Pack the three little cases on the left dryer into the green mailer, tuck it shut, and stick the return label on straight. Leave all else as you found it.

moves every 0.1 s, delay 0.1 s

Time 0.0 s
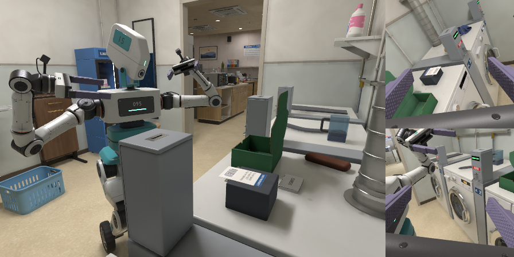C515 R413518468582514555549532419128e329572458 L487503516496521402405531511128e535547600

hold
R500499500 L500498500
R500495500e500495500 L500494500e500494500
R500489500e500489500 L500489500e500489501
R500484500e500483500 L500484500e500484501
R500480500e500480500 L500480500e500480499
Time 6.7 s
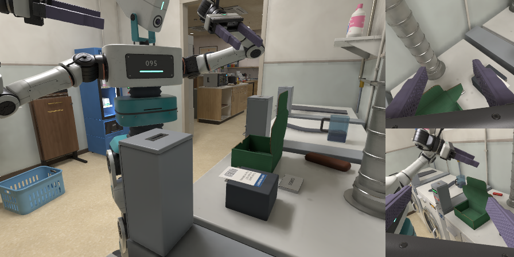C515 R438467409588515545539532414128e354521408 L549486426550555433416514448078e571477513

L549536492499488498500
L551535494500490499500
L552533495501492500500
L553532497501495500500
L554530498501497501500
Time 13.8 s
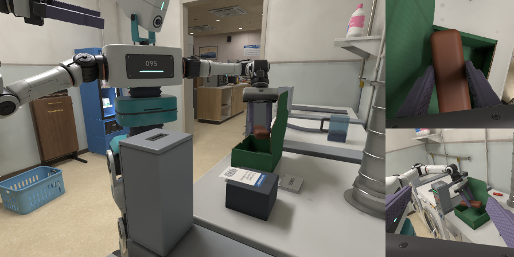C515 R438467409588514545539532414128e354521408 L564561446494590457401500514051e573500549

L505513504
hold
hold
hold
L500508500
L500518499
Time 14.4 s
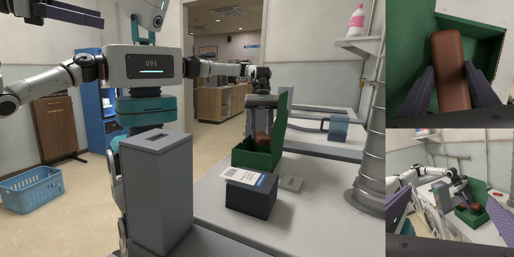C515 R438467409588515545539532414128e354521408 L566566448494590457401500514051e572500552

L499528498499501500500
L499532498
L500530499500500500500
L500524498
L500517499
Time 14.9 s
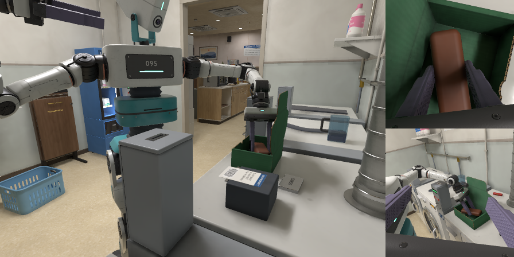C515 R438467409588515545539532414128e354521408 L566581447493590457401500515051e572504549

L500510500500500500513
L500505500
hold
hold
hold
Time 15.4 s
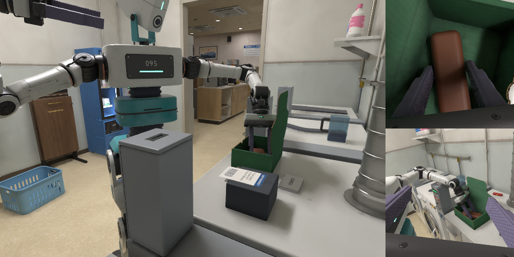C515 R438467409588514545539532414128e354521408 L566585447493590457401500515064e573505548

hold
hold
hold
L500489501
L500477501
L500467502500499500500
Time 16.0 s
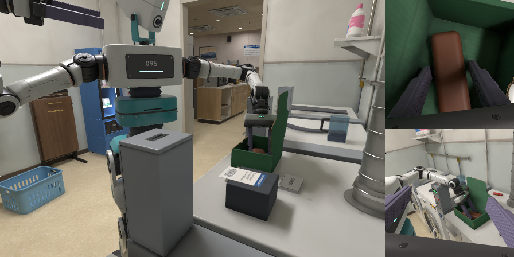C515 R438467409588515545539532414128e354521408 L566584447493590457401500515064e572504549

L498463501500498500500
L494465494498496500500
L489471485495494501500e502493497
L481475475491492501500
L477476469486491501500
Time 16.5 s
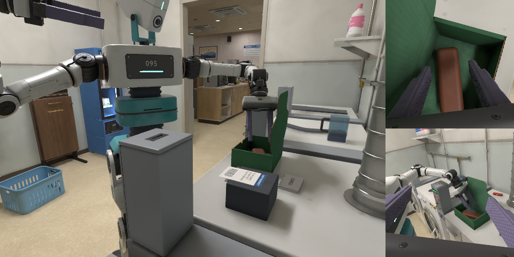C515 R438467409588514545539532414128e354521408 L563564443497587451400500507064e573500550

L478473470484490500500
L482468476483488499500
L483462481485485498500
L483460486487482499500
L485466490491483499500
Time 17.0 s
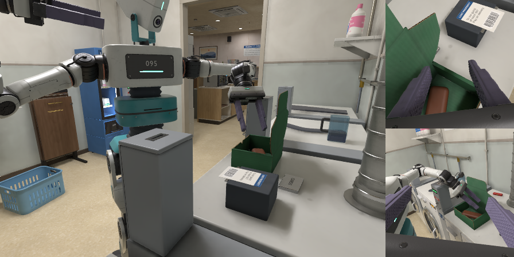C515 R438467409588515545539532414128e354521408 L551546429513570430401501483064e574501544

L489475494494487499500
L494486497497493500500
L499496499499497500500
hold
hold
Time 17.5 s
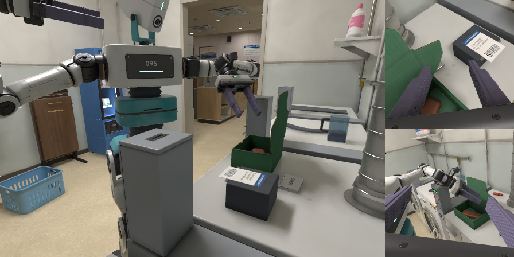C515 R438467409588515545539532414128e354521408 L547537427525564428406500467064e575501536

B500500499
B500500491
B501500475
R499500500 L499500499 B502500458
B503500445
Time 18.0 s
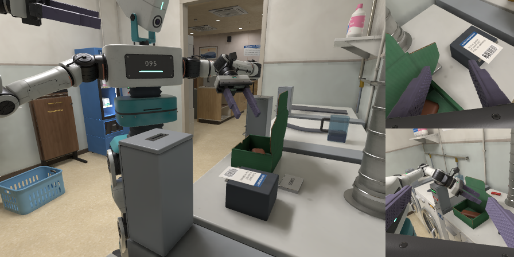C515 R435467409589515542536532412128e350521411 L545537424523564427405500470064e576501532

L499500499 B503500438
R499500500 L499500500500501500500 B503500436
B503500439
B503500448
B502500461
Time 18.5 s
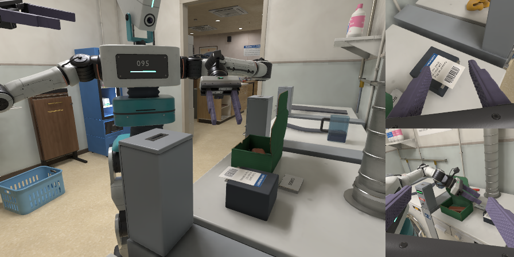C515 R412467411597514521515532406128e330521433 L522537400505564424400500494064e577501498

B501500478
R502500500 L501499501
L502499501500499500500
hold
hold
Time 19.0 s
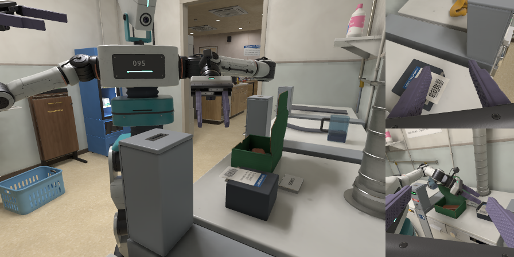C515 R405467413598515513508532406128e325521440 L514537394500564424400500500064e576501487

hold
L507500500504495500509
L516500500508490501500
L523500499511484502500
L527501500513479503500
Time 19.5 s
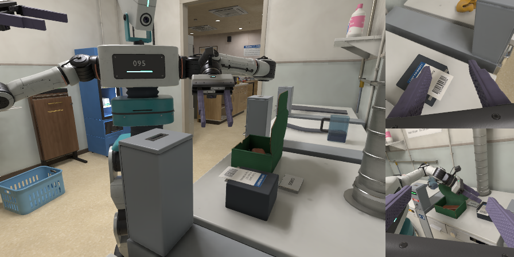C515 R405467413598514513508532406128e325521440 L519537394507570429401499490073e575500483

L526502500512476504500
L525503500510474504500
L524505500508474503500
L522506499506473502500
L521509498503473502500e489498480
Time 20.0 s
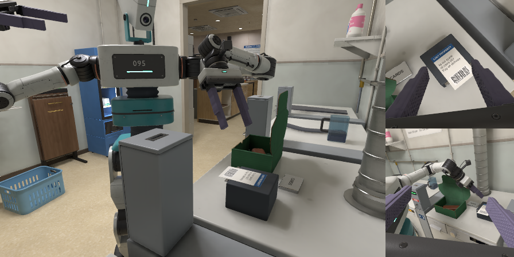C515 R405467413598515513508532406128e325521440 L531539394527583451414498450073e571499473

L521511497501473501500
L522512496501473500500
L522515495501472500500e489498483
L523519494500473499500e490493484
L526520493499474498500e489494484
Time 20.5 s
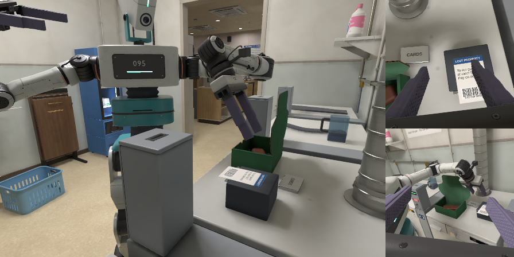C515 R405467413598515513508532406128e325521441 L543545392545585474451499413073e565499462

L529522491500474498500e488502485
L530523490500474498500e485507482
L531525493500475498500
L531524496500475498500
L530522502500475498500
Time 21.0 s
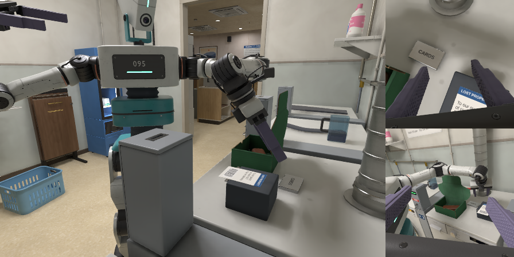C515 R405467413598515513508532406128e325521440 L559558387555584500500501400073e557500453

L528520509500475499500
L525517516499475499500
L521515521499475499500
L517513523501475498500
L513512523502476497500
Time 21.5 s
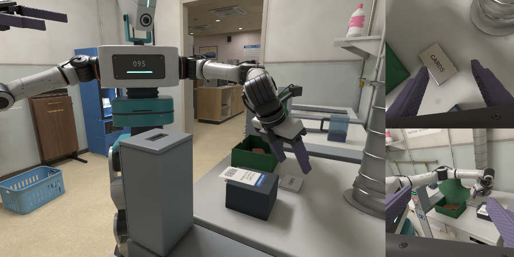C515 R405467413598515513508532406128e325521440 L574568393550582527547500412073e552505449

L508510517502480497500
L504507512502486497500
L501504506501493498500
hold
hold
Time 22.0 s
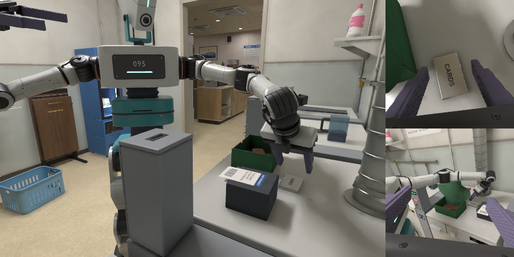C515 R405467413598515513508532406128e325521440 L578573402542579545573500432073e548509446

hold
L501506502500499500500
L502514504500498500500
L503522505501498500500
L503525506501498500500
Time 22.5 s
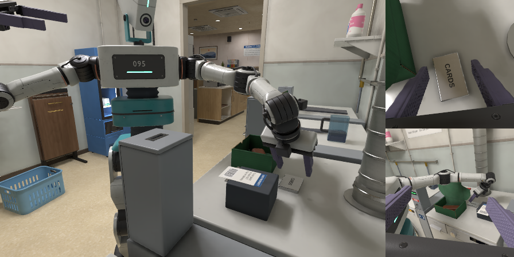C515 R405467413598514513508532406128e325521440 L578577403541579546575500433073e548510446

L503523505
L503518505499500500460
L503511503499500500460
L502506501500500500460
L500503500500500500460
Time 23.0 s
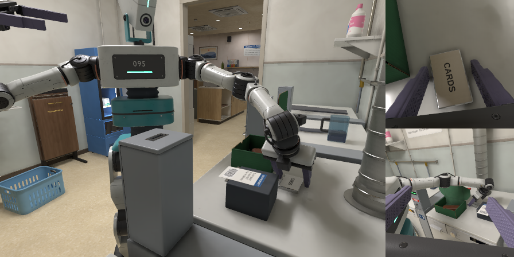C515 R405467413598515513508532406128e325521440 L580586405540579547576500435061e547515447

L499502500500500500490
L500502500500500500490
L500502500500500500490
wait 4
L500493499500501500500
L500483498500503500500
L501470492500507499500
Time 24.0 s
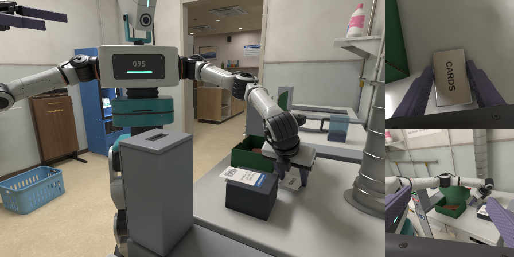C515 R405467413598514513508532406128e325521440 L580586405541579546575500434057e547515447

L499462485500512499500
L494462477499518500500
L487468474499521501500
L477475476499522502500
L467482480499523503500
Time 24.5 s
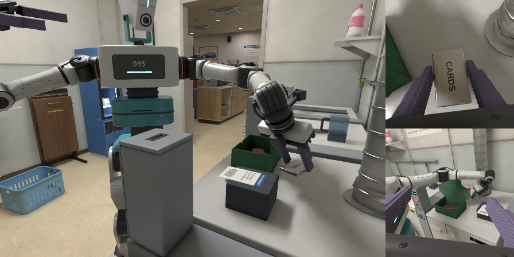C515 R405467413598514513508532406128e325521440 L577568396552579533555499417057e551506448

L459488487499523503500e505483502
L453492495500522503500e505478503
L452495506501521504500e508480505
Re499499502 L456499515501520505500e510484510
L465501526501519505500e515490515
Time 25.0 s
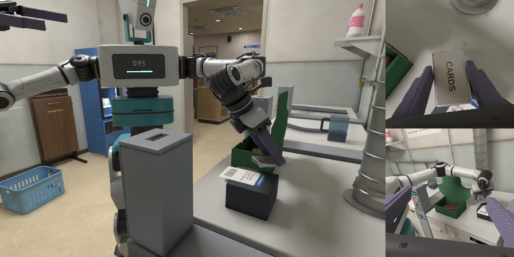C515 R405467413598514513508532406128e325521441 L554561391557582507514499401057e554497450

L474502536502517504500
L487501546502514504500
L500501553502511503500
L513501555501506501500
L523500556501501499500
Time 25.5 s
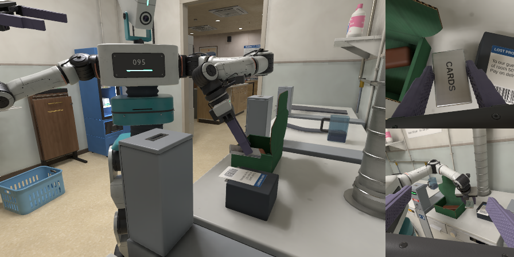C515 R405467413598514513508532406128e325521441 L543561412551586491483500402057e567494465

L531500554501496498500
L536501551500493496500
L535504545500492494500
L530506537500491493500
L522508525500492494500
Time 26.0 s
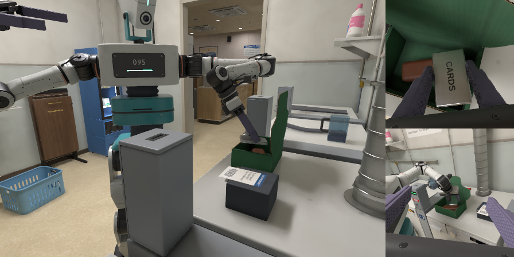C515 R405467413598514513508532406128e325521441 L561562442557582494489500401057e578497497

L513508515499494496500
L506504507
L502501502500499499500
hold
hold
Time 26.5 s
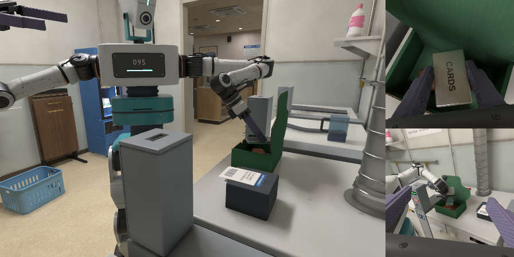C515 R405467413598514513508532406128e325521441 L566565447561579498497500400057e578498499

L500509499
L500519499
L501526499
L502528498
L502521499
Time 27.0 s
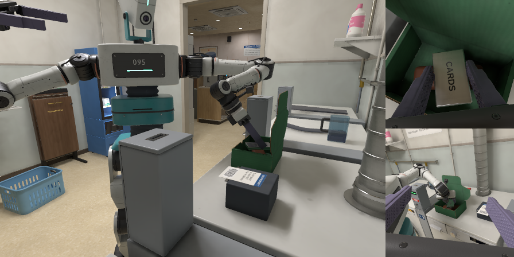C515 R405467413598515513508532406128e325521441 L566574447562579498497500400057e578500497

L501513500500500500513
hold
L500501500
hold
hold
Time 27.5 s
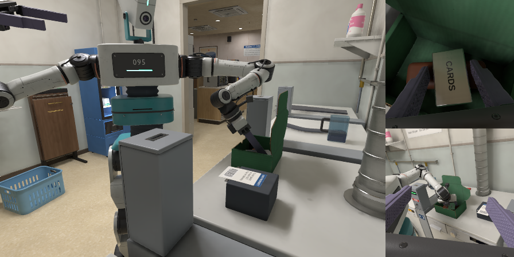C515 R405467413598515513508532406128e325521441 L567579447562579498497500400070e578501496

hold
L499490500
L498478499500501500500
L495467496500504500500
L492461491500507500500
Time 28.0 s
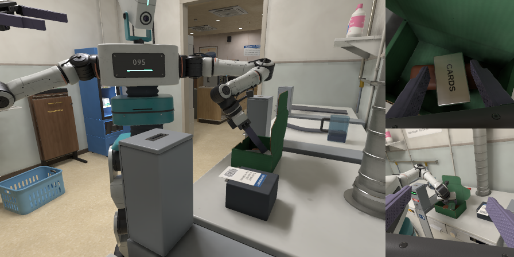C515 R405467413598514513508532406128e325521441 L566572446562579497495500400070e578500497

L488459480501510500500
Re500500500 L484461469501513500500e498487481
L483463460500514500500
L483464455500514500503
L485465452501514500500
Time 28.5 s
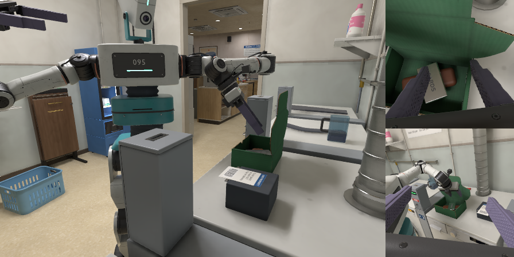C515 R405467413598514513508532406128e325521441 L557548428559579482471500404070e576493488

L489466450500514500500
L498466451500514499500
L508467455500514499500e496487492
L519474461500515499500e501490505
L530483467499515499500
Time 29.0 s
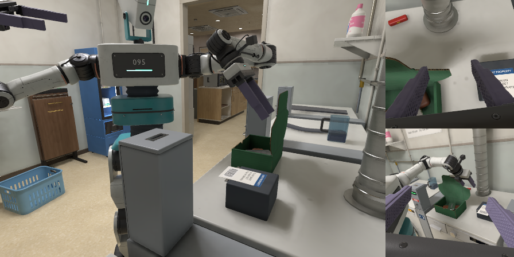C515 R405467413598514513508532406128e325521441 L557532405553579470449502414073e573487479

L542495473500514501500
L549505479501513502500
L553515486501512502500
L555522491501512503500
L555527497502511503500
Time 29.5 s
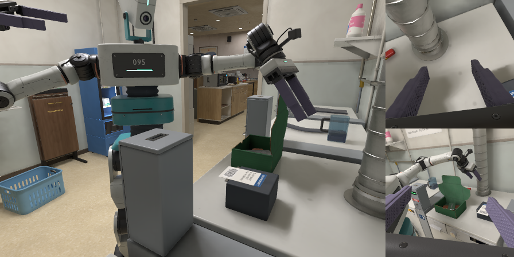C515 R405467413598514513508532406128e325521441 L584534392540582460427502432073e577490491

L554530502502510503500
L553531507502509503500
L553531512503509502500
L552531517502509502500
L550531522502509501500
